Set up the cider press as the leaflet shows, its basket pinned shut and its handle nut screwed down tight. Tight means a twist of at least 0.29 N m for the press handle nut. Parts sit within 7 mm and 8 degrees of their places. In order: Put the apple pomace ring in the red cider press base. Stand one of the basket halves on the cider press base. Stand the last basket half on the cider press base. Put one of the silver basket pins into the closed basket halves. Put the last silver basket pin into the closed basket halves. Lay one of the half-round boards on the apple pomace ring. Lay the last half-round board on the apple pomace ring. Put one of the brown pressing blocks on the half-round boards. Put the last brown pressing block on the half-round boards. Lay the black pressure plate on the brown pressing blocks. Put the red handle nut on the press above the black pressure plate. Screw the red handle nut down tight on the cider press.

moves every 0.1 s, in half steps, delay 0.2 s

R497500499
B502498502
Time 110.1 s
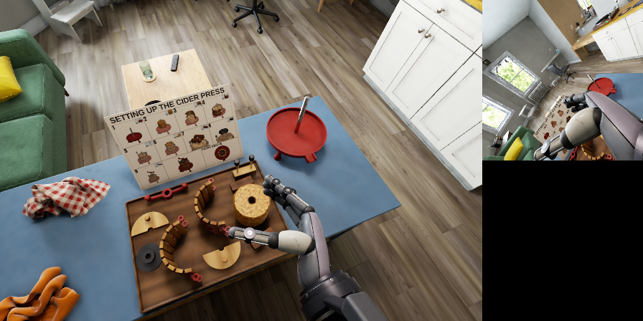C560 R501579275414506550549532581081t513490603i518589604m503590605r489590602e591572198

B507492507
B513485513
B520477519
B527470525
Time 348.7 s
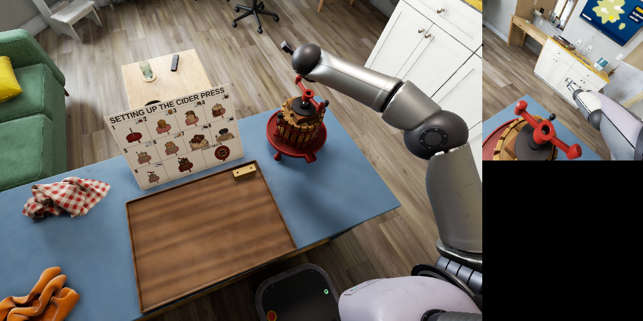C560 R552633392493595529591494541020t551584564i520612591m504623591r486616587e583591312

Rt475464502i498444505m502433465r505429469
Rt475469497i500467497m504467460r503460459
Rt484480495r501489474
Rt491490496i500499500
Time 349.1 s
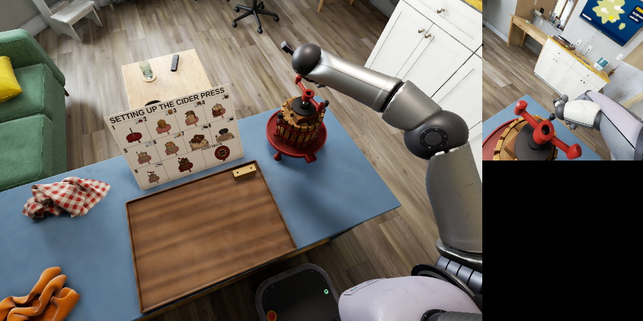C560 R552633392493595529591494541000t527548572i514545606m505538570r491535568e583591312

Rt497497498i500499500r500499495
R504498495502494499500t499498499m500500499r500500495
R510500490503484498500t498499499i500497499
R520500484506474499500
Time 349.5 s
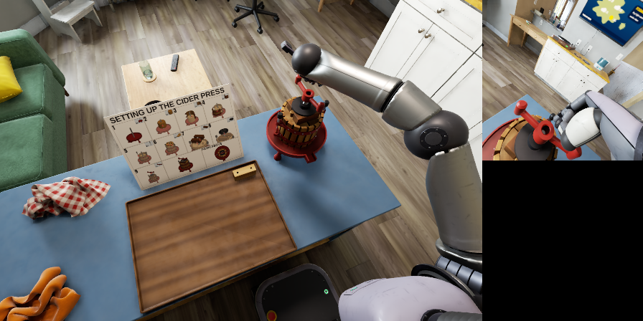C560 R552634391493595529590494542000t519538569i514542605m505536563r491534556e584591311

R528500477506466499500
R531500473506460499500
R530502471506458499500
R528502472508458498500
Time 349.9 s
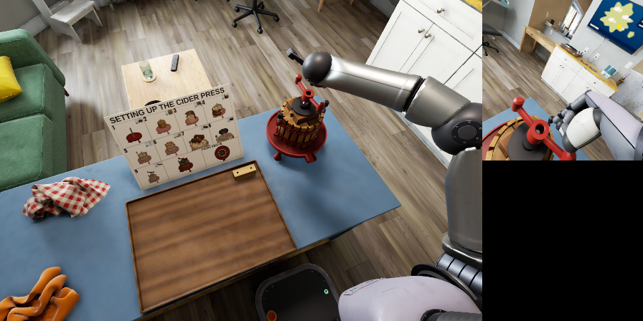C560 R556634389489594531582491557000t517538568i514540605m505537562r491534555e596583309

R528502472507458496500
R531502473507458496500
R531502473505458497500e576482472
R527508475506460499500
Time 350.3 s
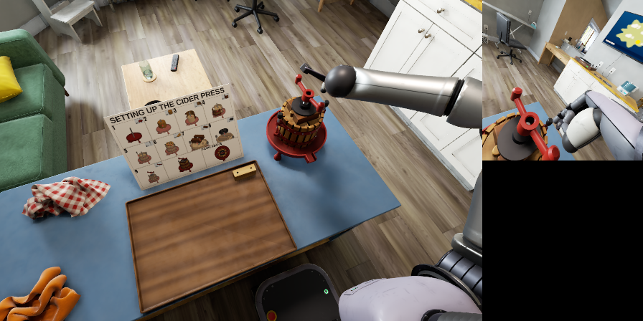C560 R561634385482593531565487575000t517538568i514540605m505537562r491534555e609578305

R522520478506466499500
R514532485503476498500
R506540490
R500534496
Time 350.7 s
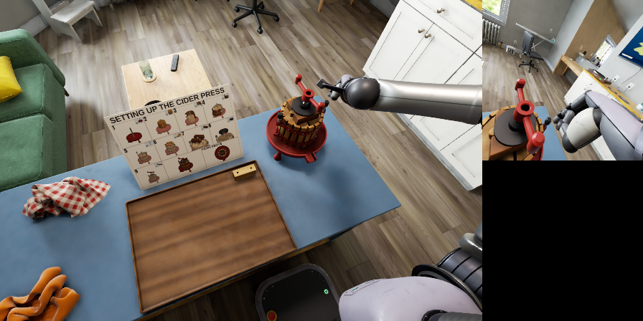C560 R566638381477592530547483587000t517538568i514540605m505537562r491534555e620577302

R498520497
R499508498
hold
hold
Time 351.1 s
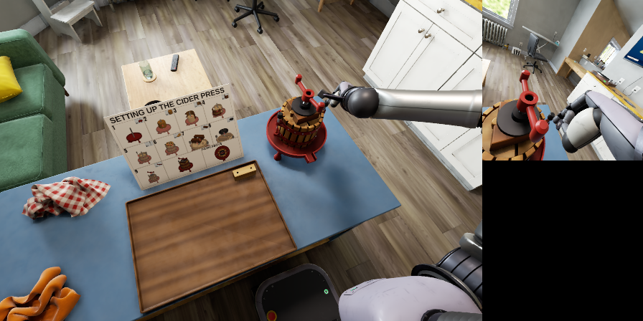C560 R566642381477593530546484587000t517538568i514540605m505537562r491534555e620578303

hold
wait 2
R488498484
R474498471
R447498461
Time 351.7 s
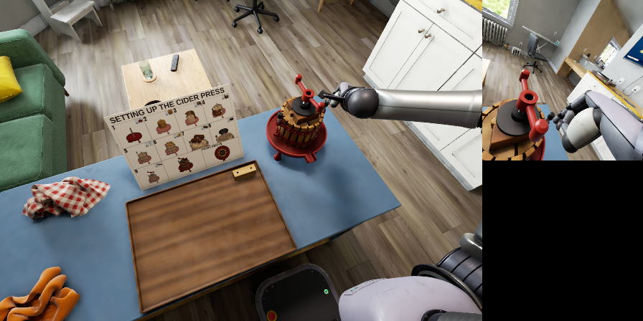C560 R566642380477593530546484587000t517538568i514540605m505537562r491534555e620578303

R422498462
R403500476
R394500497
R397500525i500498499
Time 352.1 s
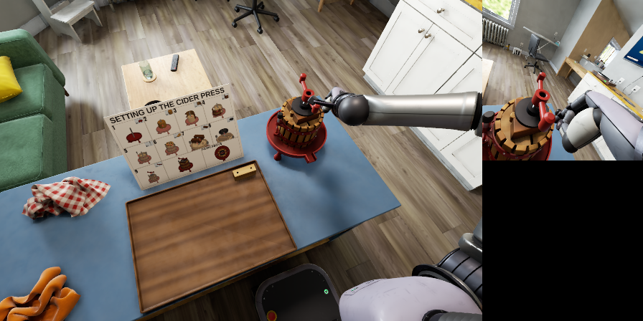C560 R552642374477593530546483587000t517538568i514541605m505537562r491534555e612576303

R408500549
R427500570i500499500
R448500586i500501501
R476500597i500501500
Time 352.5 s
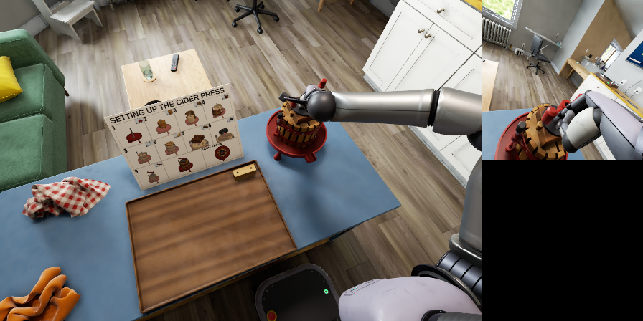C560 R539642381477593529546484587000t517538568i515539604m505537562r491534555e598581308

R499500602i500499500
R528500597
R553498587
R577498569i500502501
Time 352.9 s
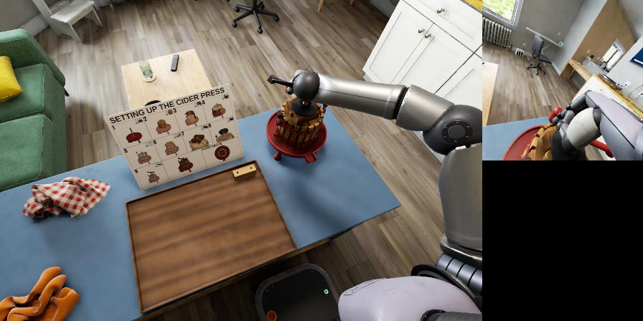C560 R537643398477593529546484587000t517537568i515538604m505537562r491534555e591592314

R591498549
R603498521
R604498495i499502501
R598498466
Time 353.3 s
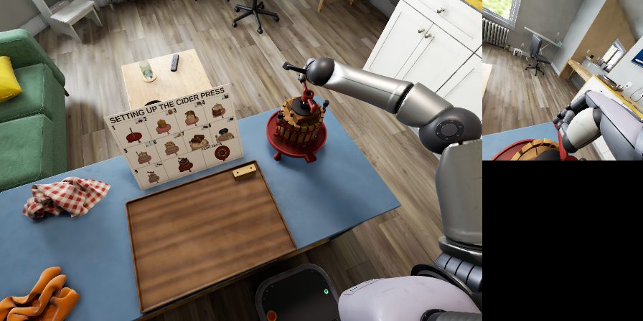C560 R551643408477593529546484587000t517537568i515539604m505537562r491534555e598594317

R587498443
R568500421
R547500406
R519500397
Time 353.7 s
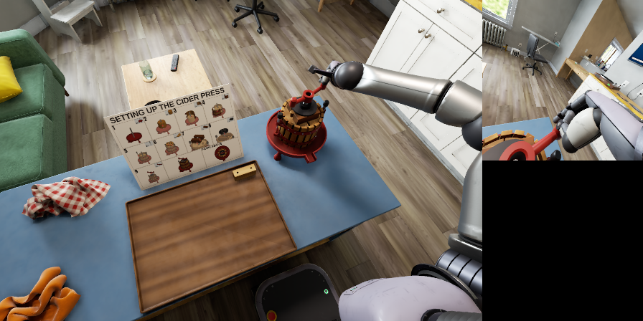C560 R567643401477592530546483587000t517537568i514542605m505537562r491534555e615587312

R494498395
R467498399
R443500410
R422500430
